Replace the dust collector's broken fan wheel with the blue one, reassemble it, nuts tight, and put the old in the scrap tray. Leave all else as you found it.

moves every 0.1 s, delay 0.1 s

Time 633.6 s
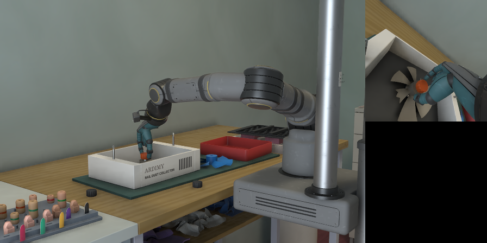C509 R474580605500600500457499590027t513512604i513567605m505536563e545526529

R504499489e509491497
R502499490e507493498
R499499492
R497500493i500496500
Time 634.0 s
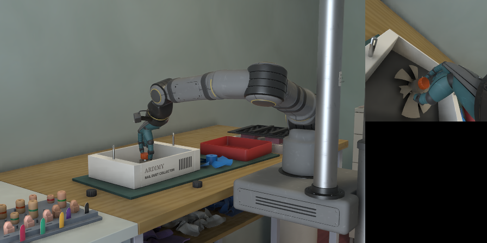C509 R475580602500600500457499590029t513512604i513570605m505536563e548524528

R497500494
R497500494i501492500
R498500494i501491500
R499500494i501490500
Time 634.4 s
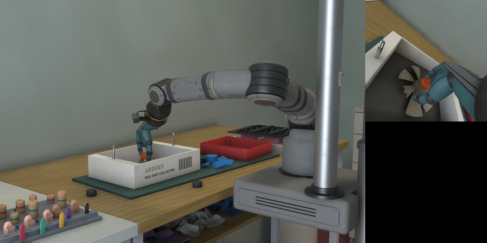C509 R474580600500600501457499590030t513512604i512572605m505536563e548523527

R501500493i501489500
R502500493i500488500
R503500493
R504500494i499490499
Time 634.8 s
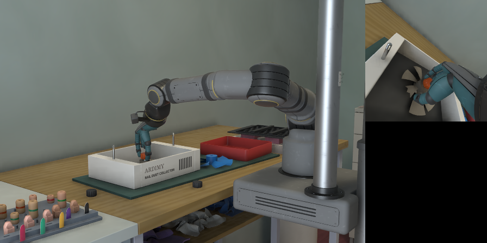C509 R474580598499600501456499590028t513512604i514569606m505536563e549524527

R505499495
R505499496
R506499497i499500500
R506500497i499503500
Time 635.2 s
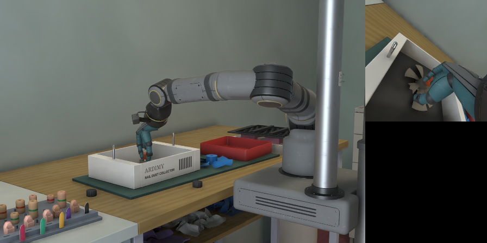C509 R475580596499600500456499590023t513512604i513559605m505536563e550524525

R507500497i499504500
R507500498i499505500
R508500500i499505500
R508500501i500505500
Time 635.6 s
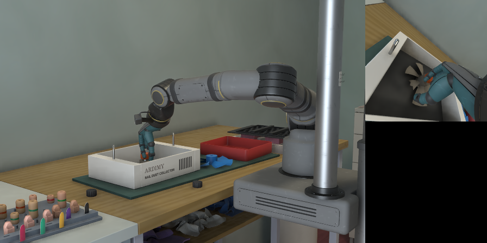C509 R477580595499600500456499590024t513512604i513562605m505536563e552524524

R508500503i500505500
R508500504i500506500
R508500506i499506501
R507500507i499507501
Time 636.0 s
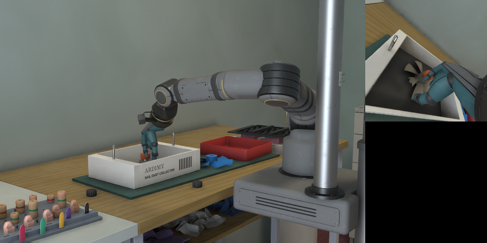C509 R479579595499600500456499590025t513512604i513563605m505536563e554523524

R505500509
R504500510i499507500
R502500510i498508500
R501500510i498509500
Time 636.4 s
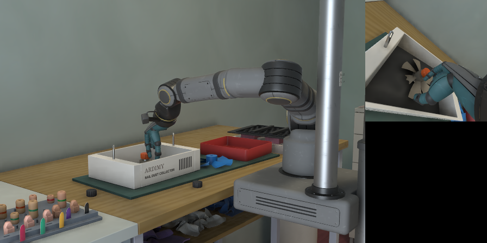C509 R481579596500600500456499590025t513512604i513563605m505536563e555522524

R499501510i499510500
R497501510i500511500
R496501510i500512500
R494501509
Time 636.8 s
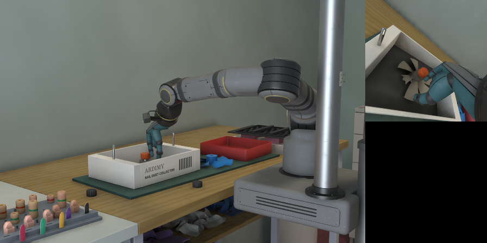C509 R482579598500600500457499590025t513512604i512563605m505536563e554521525

R493500508i501511500
R493500506
R493500505i503503500
R493500504i503499500
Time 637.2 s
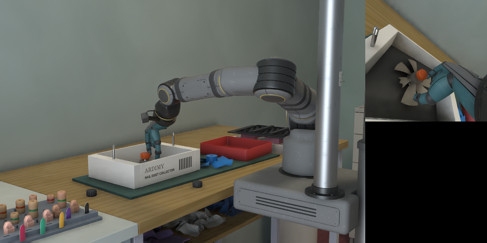C509 R480579601500600500457500590031t513512604i511574605m505536563e552521526

R494500503i502496500
R494499502i501495500
R494499501i501494500
R493499501i501493500
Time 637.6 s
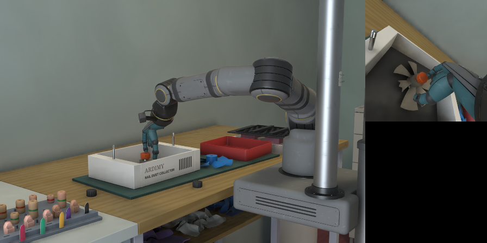C509 R478580602500600500457500590031t513512604i512574605m505536563e550521527

Ri502492500
Ri502491500
Ri502491500
Ri501490500
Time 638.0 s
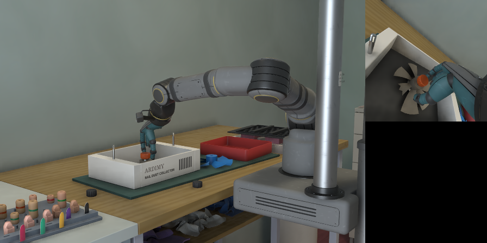C509 R477579602500600500457500590030t513512604i513572605m505536563e549522528

Ri501490500
Ri501489500
hold
R498500498i501488499
R497500497i501488499
R495500496i501487499
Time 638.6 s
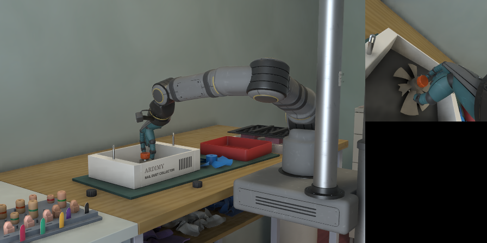C509 R477579602500600500457499590029t513512604i513570606m505536563e549522528

R495500496
R496500495i502486498
R496500494
R497500493i501486498
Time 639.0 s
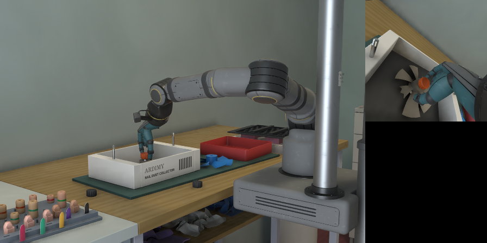C509 R475579602500600501457499590028t513512604i513569605m505536563e548522528

R499500492
R500500492
R501499493i500487498
R502499493
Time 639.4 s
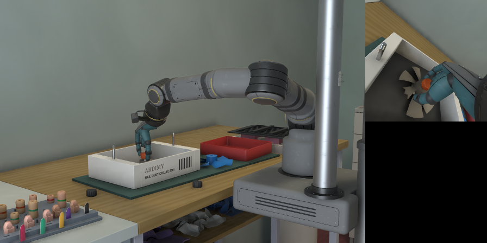C509 R474579600499600501456499590027t513512604i514567605m505536563e548523528

R503499494i499489499
R504499494
R505500495i499497500
R505500495i499502500
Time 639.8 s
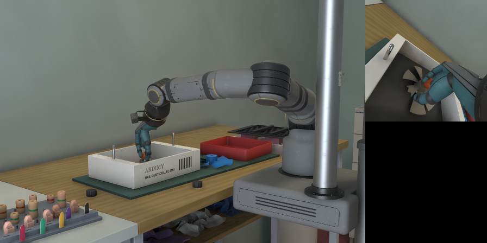C509 R474579597499600500456499590021t513512604i514556604m505536563e549523527

R505500496i499505501
R505500496i498506501
R506500497i499507501
R507500498i499507500
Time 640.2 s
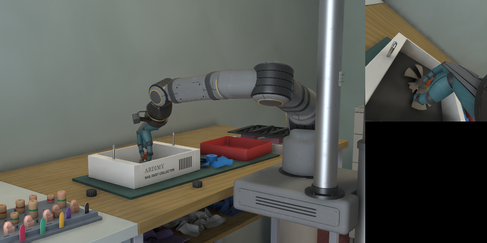C509 R475579596500600500456499590023t513512604i513558605m505536563e551523526

R508500499i499507500
R508500500i499507500
R509500502i499507500
R509500504i499507500
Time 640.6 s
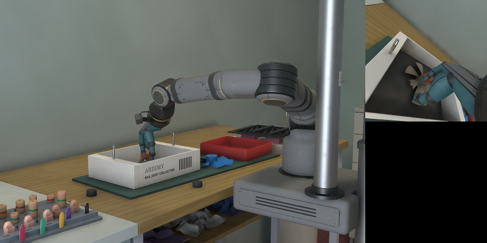C509 R477579594499600500456499590025t513512604i513563605m505536563e553523524

R508500505i498507500
R507500507i498508500
R506500508i498509500
R505500509
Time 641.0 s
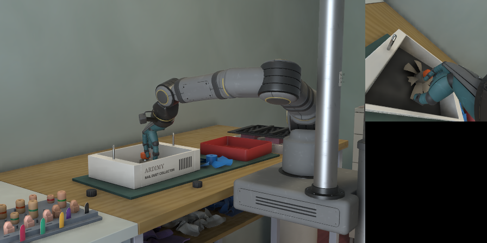C509 R479579595499600501456499590025t513512604i513563605m505536563e554522524

R504500510i498510500
R502501511i499511500e496501502
R500501511
R498501510i500512500
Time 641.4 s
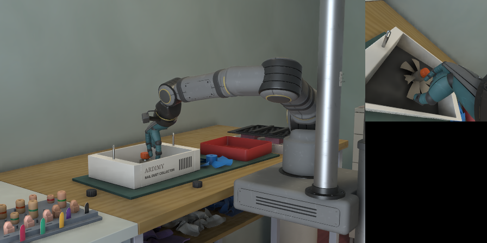C509 R481579597500600500456499590025t513512604i512563605m505536563e554521524

R497501510i500513500
R495501509
R494500508i501513500
R493500507i502508500
